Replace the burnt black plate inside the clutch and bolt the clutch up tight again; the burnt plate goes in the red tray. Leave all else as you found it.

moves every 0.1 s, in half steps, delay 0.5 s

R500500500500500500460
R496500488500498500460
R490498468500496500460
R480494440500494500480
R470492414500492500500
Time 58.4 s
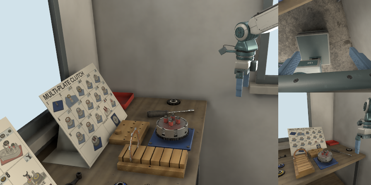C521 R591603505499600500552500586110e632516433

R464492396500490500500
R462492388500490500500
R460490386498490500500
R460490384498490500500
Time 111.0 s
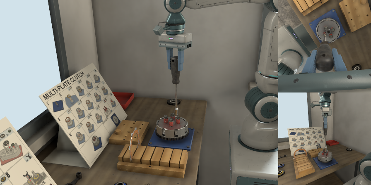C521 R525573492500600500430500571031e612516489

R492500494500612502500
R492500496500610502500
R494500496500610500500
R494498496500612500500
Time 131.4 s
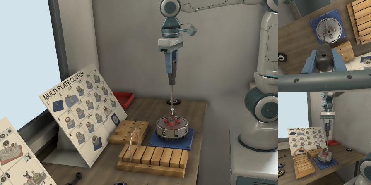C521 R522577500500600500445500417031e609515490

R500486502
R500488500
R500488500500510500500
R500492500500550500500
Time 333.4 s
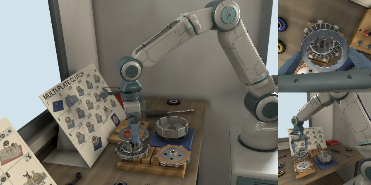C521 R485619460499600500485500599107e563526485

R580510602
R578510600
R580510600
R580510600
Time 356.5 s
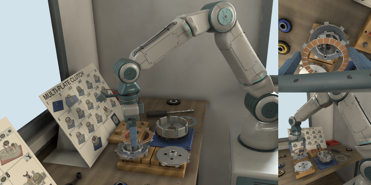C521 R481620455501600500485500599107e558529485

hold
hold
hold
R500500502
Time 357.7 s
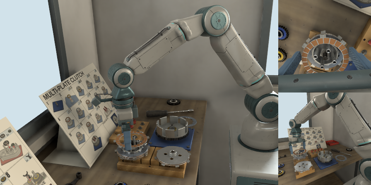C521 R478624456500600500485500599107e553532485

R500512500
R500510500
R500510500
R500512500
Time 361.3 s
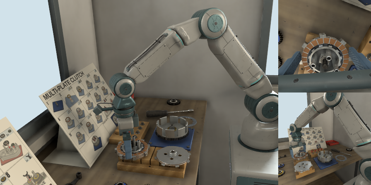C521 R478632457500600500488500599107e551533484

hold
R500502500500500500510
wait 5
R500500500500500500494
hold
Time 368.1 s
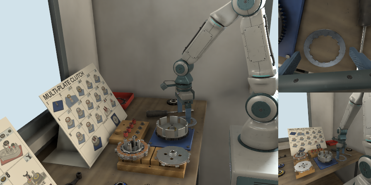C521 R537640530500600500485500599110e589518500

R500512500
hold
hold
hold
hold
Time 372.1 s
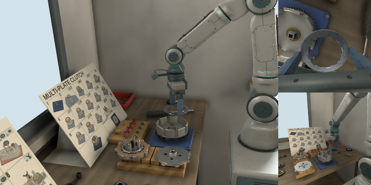C521 R525624513500600501486499599107e596516493

R420490400
R422490402
R424492406
R434498418
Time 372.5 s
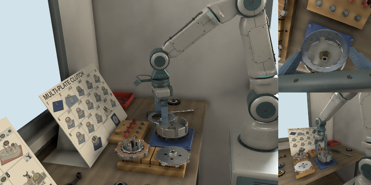C521 R508621491500600501486499599107e586518492

R450506436500502500500
R472516464
R486524484
R496518496
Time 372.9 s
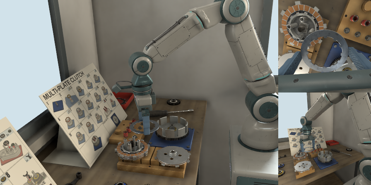C521 R491619469500600500486500599107e570523490

hold
hold
hold
hold
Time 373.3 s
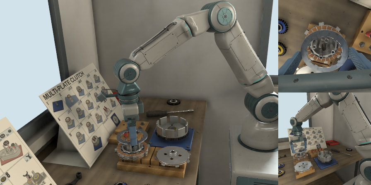C521 R482621457500600501486500599107e559528486

hold
R500502502
R500506502
R500510500
R500510500
R502510500
R502510500
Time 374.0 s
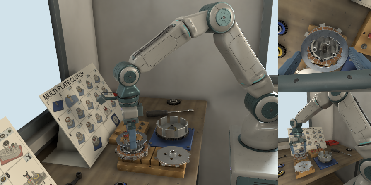C521 R482623457500600500486500599107e557529485

R500510500
R500510500
R500510500
R500510500
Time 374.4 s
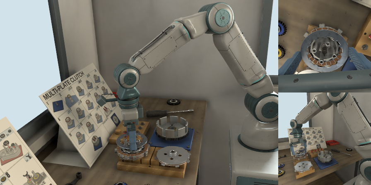C521 R482625457500600500486500599107e557530485

R500510500
R500510500
R500510500
R500510500
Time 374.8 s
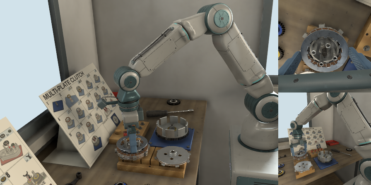C521 R482627457500600500486500599107e556530485

R500508502
R500504502
R500502500
R500500500
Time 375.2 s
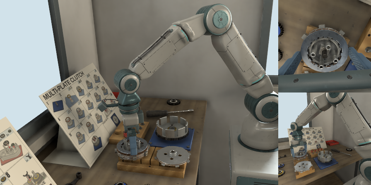C521 R482629457500600500486500599107e555531485

hold
hold
hold
hold
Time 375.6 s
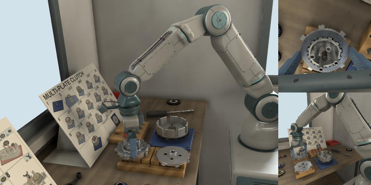C521 R482631457500600500486500599107e554531485

hold
R500500500500500500510
hold
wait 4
R502478500
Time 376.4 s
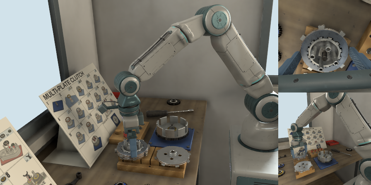C521 R482631457500600500486500599110e554531485

R502458500500498500500
R510446498500492502500
R522450492500486500460
R554470482500480500460
R584494472500476500460
R604506466500474500464
R608510464500472500500
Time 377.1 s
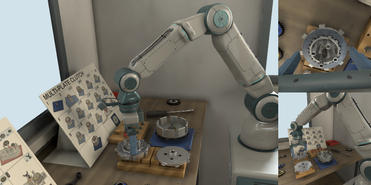C521 R482627457500600500486500599110e556530485

R596516470500474498500
R578522476500476498500
R546528486500482498500
R520526494500488500500
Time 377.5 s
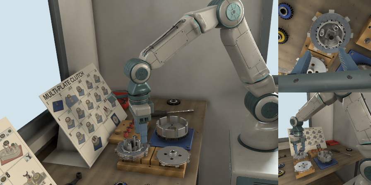C521 R493620454499600500472500596061e566524485

R504518500
R500506500
hold
hold
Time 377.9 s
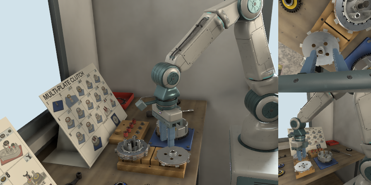C521 R514624447499600500454500589036e579520484

R500512500
R500524500
R500526500
R500522502
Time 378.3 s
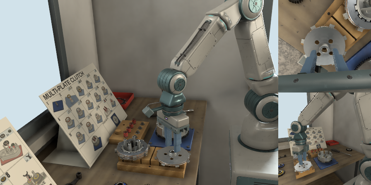C521 R516628447499600500449499586036e579520484

hold
R500504500
hold
R500500500500500500481
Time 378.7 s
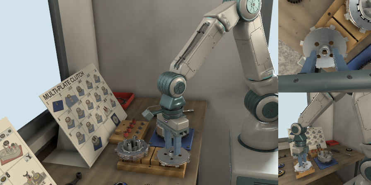C521 R516631446500600500450500586036e576520483

hold
hold
hold
hold
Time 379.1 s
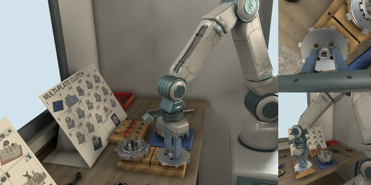C521 R516633447499600500450500586036e575521483

hold
R500492500
R500486500
R500484500
R500488500
R500492500
hold
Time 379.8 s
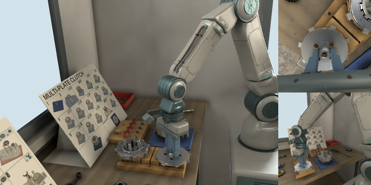C521 R516633447500600500450499586025e575521483

hold
hold
R502480508
R506462522
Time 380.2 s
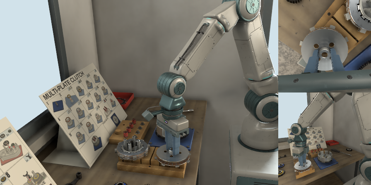C521 R516630446500600500450500586025e577520483

R516464556
R526480592
R532490618
R536494628
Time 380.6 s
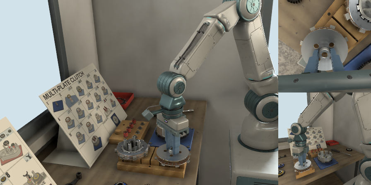C521 R516630447500600500449500586025e577520483

R538496632500500498500
R538496634
R538496634
R536496634
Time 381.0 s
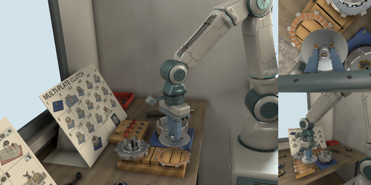C521 R520624461499600500449500586025e588517486

R536496634
R536500630
R534516618
R526538600
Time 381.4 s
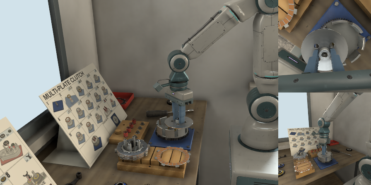C521 R527623490500600499450500586025e600516488

R516568564
R508586530
R502574510500498500500
R500550502
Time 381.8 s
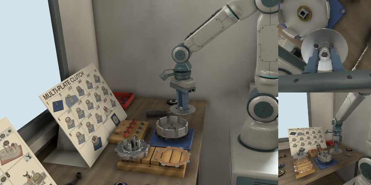C521 R535623518500600499450500586025e603515490

R500524500
hold
hold
hold
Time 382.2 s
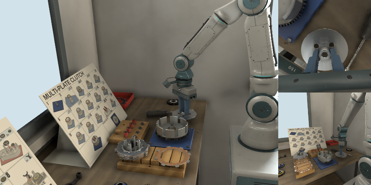C521 R538638530500600500449500586025e593517497

hold
R500500500
R500504500
R500508500
R500508500
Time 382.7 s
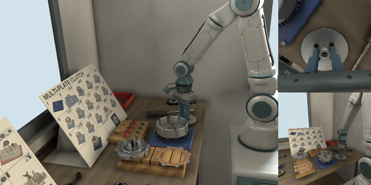C521 R538642530500600500449500586025e587518500

R500508500
R500510500
R500510500
R500498500
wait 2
